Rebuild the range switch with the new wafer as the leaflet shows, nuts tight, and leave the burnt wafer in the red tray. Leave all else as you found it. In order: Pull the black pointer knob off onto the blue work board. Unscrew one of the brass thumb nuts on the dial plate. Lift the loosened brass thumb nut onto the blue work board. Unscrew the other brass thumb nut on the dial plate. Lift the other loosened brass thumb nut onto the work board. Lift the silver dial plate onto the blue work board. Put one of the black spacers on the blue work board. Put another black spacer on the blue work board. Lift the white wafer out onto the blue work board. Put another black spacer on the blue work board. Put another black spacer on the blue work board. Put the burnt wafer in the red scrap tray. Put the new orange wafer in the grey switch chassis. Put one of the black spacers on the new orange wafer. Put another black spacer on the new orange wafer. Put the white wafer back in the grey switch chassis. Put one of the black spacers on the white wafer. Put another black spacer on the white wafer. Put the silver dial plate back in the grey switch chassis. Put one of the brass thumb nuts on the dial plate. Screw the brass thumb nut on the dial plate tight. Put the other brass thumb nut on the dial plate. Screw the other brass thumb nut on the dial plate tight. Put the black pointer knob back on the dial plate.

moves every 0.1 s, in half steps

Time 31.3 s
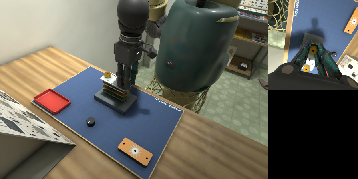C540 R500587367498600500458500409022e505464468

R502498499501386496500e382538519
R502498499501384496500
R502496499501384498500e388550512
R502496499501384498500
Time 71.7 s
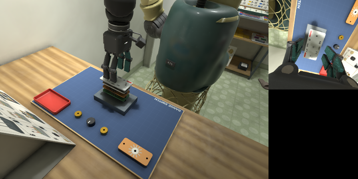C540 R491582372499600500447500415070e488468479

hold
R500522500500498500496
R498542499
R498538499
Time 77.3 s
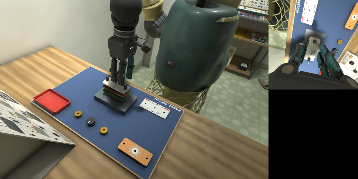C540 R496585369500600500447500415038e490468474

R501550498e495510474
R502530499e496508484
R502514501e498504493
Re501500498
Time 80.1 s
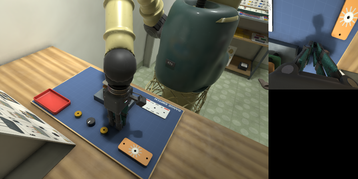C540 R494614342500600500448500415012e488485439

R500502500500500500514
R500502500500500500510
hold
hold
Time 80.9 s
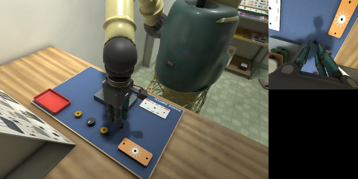C540 R494605342500600500448500415022e489483442

R495408511500500500516e503468547
R491408522e500468554
R485414535502500501500e498468562
R476432553e491472571
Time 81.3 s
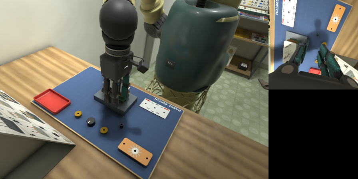C540 R492585348499600500448500415038e489476455

R469450570e485474579
R463472581e480478582
R462490585e478482579
R462500587e478486579
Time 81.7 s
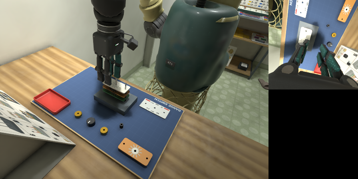C540 R484580366500600500448500415038e485470473

R463502583e479490577
R471508569e482496561
R478516552e486498542
R488512526e494500519
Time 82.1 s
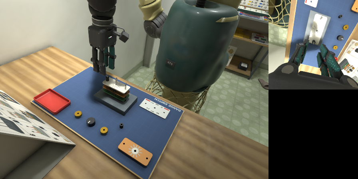C540 R478582380500600500447500415038e481469486

R496504507e499500504
hold
hold
R500526500500500500484
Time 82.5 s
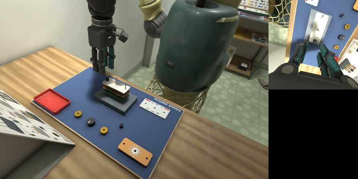C540 R478583380500600500447500415038e481469487

R500552500
R500550500e492508477
R500532500e492506485
R500512500e495504494
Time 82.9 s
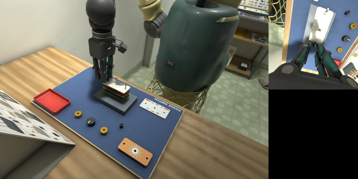C540 R478592380500600501448500415022e479471482

Re498502499
hold
R502500501500500500478
hold
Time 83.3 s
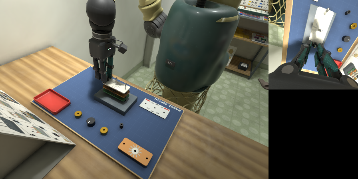C540 R478593380500600501447500415014e479471482

hold
hold
R500496500
R500474500
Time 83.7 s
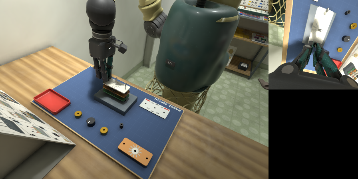C540 R478592380500600501447500415011e479471482

R501452498e508492521
R493444494e504494520
R482448484e499498510
R457470462e486512483
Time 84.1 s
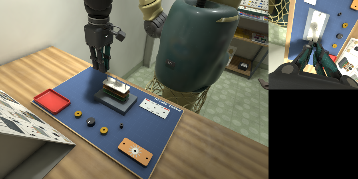C540 R475580378500600500448500415011e480470486

R436498443e472526454
R432536440e466534440
R444566450e466538438
R462588466e471536443
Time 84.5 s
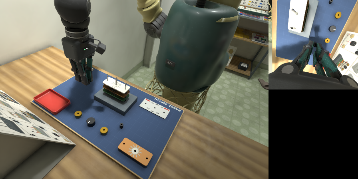C540 R461590366500600501447501415011e473477474

R477600479e476534447
R488604490e479532452
R497594497e483528459
R500568500e490520472
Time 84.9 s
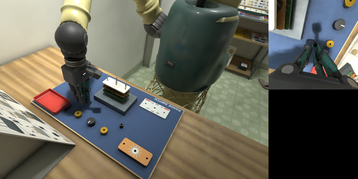C540 R459611364500600501448501415011e468484464

R502540501e494512484
R502518501e498506493
R502506501e501502498
hold
hold
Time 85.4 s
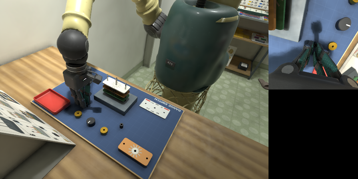C540 R459614364500600500448500415011e467486462

R502502501500500500514
R502502501500500500510
hold
hold
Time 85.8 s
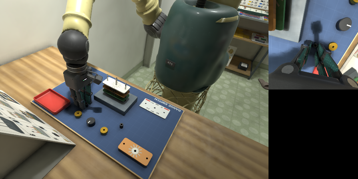C540 R459614364500600500448500415022e467486461

R500492500
R500464500
R502434501e510478528
R508414502e514474538
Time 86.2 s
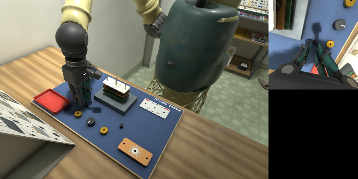C540 R459607364500600500447500415021e469483465

R513408504500500500536e520472539
R525408506e526468539
R541412510e531466534
R560432516502500501500e537466530
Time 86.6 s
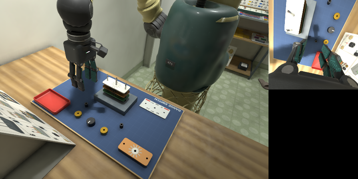C540 R465587366499600500447500415058e475476474

R576452518e541468525
R589476522e544472519
R591494523e542474514
R577508521e534482506
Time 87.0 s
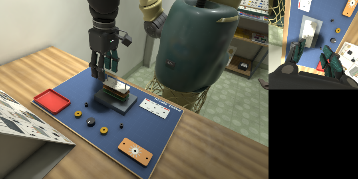C540 R483580370499600500447500415057e484469478

R556514515e523488501
R529512509
hold
R500502500
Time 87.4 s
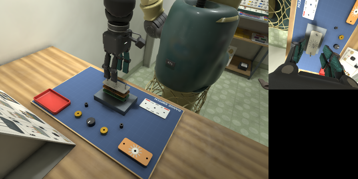C540 R490582373499600501447500415057e488468478

hold
hold
hold
R500534500500500500496
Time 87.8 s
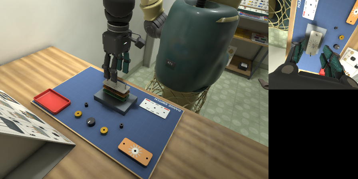C540 R490583372499600500447500415057e487468478

R502564501e492512471
R502560499
R500534500
R502514501
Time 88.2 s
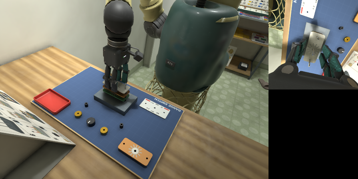C540 R491594373499600501447500415053e486470473

hold
hold
R500498500500500500460
R500498500500500500460
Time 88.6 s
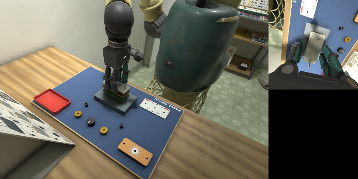C540 R491594372499600501447500415050e486470472

R500500500500500500460
R500500500500500500460
R500496500500500500490
R500474500500500500490
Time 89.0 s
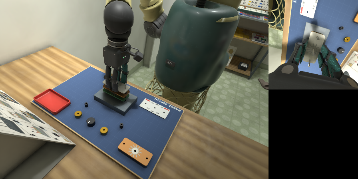C540 R491594372499600501447500415043e486470472

R502450499500500500490e503490526
R508438494e505490526
R517444486e512492510
R544462459e525494478
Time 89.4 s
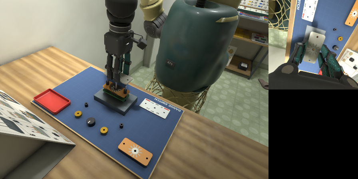C540 R493581370499600500447500415043e488468477

R567484436e537500444
R579500425e545504428
R579510425e543508427
R569534435e535516425
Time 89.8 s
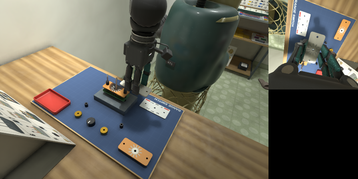C540 R510582354499600501447501415043e497469462

R561560443e529522423
R544586457e520528427
R529600471e512532433
R514604488e505532443
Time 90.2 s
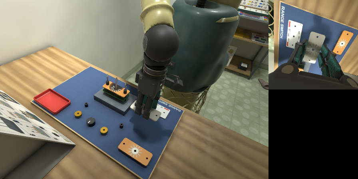C540 R518601346499600501448501415043e503475445

R506596495e500530450
R500572500
R499544502
R499518502
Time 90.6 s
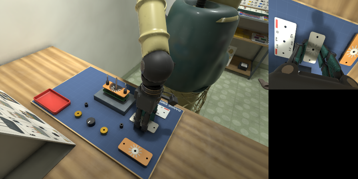C540 R519615345499600501448500415043e503480437

hold
hold
hold
R500502500500500500514
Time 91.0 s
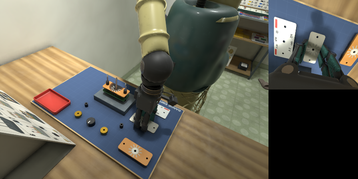C540 R519615345499600500448500415043e503480436

R500502500500500500511
hold
hold
R500494500
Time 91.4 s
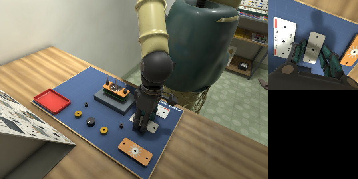C540 R519615345499600500448500415054e503480436

R500464500
R499432502e497478537
R496410505e494472548
R491404508500500500484e494470555
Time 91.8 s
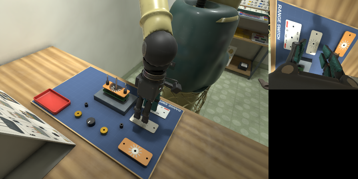C540 R518599346499600500448500415054e502476443

R482406518e491470560
R472414531e484472566
R455430545e477476570
R444450556e468480574
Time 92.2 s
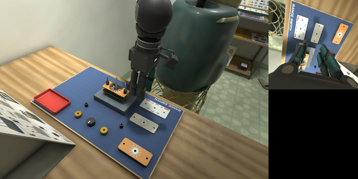C540 R510582354499600500448500415038e499469458

R437476565e464486571
R434494566e464492566
R443508558e468498553
R456516543e475500534
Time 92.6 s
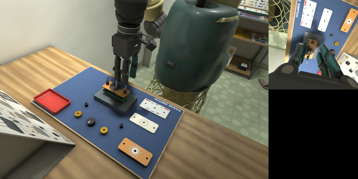C540 R497581368500600500448500415038e491468473

R479512523
hold
R500500500
hold
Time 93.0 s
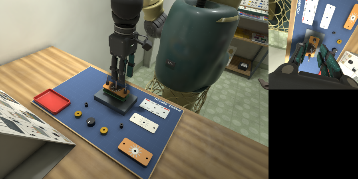C540 R496583369500600500448500415038e490468475

R500504500500500500484
R501524498
R499546498
R498558499e493512473
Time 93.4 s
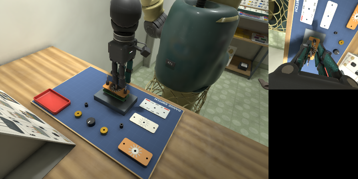C540 R495589369500600500448500415022e490468472

R500556500e492512472
R502540501e496508480
R502524501e498504487
R500510500e499502496
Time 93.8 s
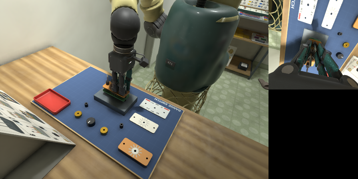C540 R495597369500600501448500415022e488470468

Re500502500
R500500500
R502500501500500500478
hold
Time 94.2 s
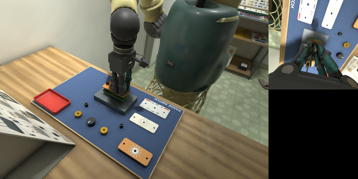C540 R495598369500600500448500415014e488471467

hold
hold
R500496500
R500478500
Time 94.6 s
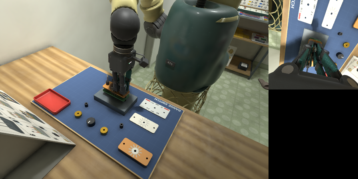C540 R495597369500600501448500415012e488471468

R500456500
R500434500e505486533
R499424498e502488534
R487440480e498498512
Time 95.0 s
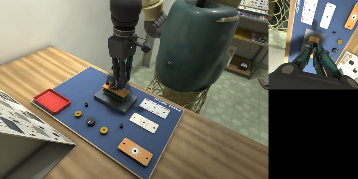C540 R495583369500600500448500415012e489468474

R475466459e493508481
R463494437e485522454
R455520428e480532435
R460552438e479536431
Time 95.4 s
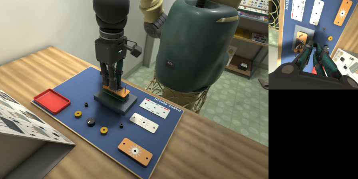C540 R486583356500600501447501415012e486472466

R471576452e482536436
R482590470e484536443
R491594483e485532452
R494592492e488530457
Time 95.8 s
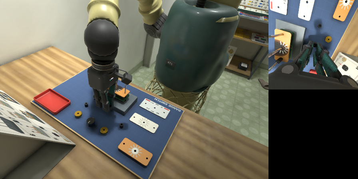C540 R483603350500600501448501415012e482480453

R499584498e492526462
R500562500e495520474
R502534501e498510485
R502514501e500504494
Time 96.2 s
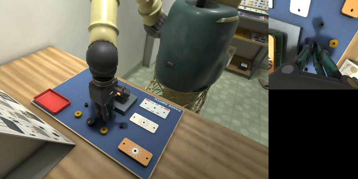C540 R482614349500600501448500415012e481485446

Re501500498
hold
hold
R502500501500500500514
R502500501500500500510
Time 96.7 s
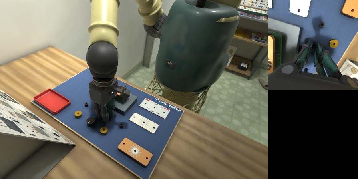C540 R483614349500600500448500415016e481485446

hold
R500500500
R500482500
R500450500e503484524
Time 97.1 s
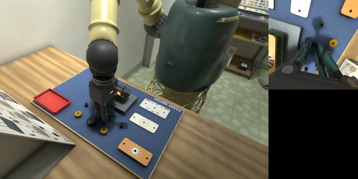C540 R482613349500600500448500415022e481484447

R501424504e506474537
R499410510e507470546
R497408518500500500516e507470552
R493410529e507468561
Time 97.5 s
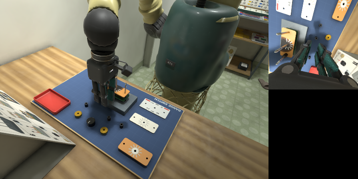C540 R482592352500600500448500415025e483478457

R492422548e502468570
R489440566e497470579
R487462580e494476584
R484482589e491480585
